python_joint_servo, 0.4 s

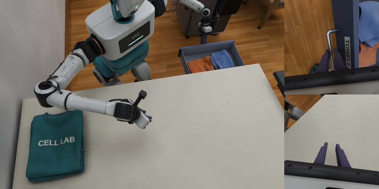R joints 126 55 -116 95 -50 78 -56, 463 -215 991, 0 42 -91, 100 1 0, 30. L joints 120 129 -131 101 -90 63 32, 258 548 695, 36 -22 -91, 77 -48 42, 16. Torso joints 278. Base. Camera 715 -446 1871, -35 29 -89, 67 74 -2
right.servo_j([2.194, 0.962, -2.031, 1.664, -0.866, 1.360, -0.986])
right.gripper.move(0.030)
left.servo_j([2.086, 2.251, -2.281, 1.761, -1.569, 1.105, 0.551])
left.gripper.move(0.016)
torso.move(0.278)
base.move(0.000, 0.000, 0.000)

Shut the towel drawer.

right.servo_j([2.193, 0.962, -2.031, 1.664, -0.866, 1.359, -0.987])
left.servo_j([2.149, 2.153, -2.381, 1.801, -1.612, 1.047, 0.705])
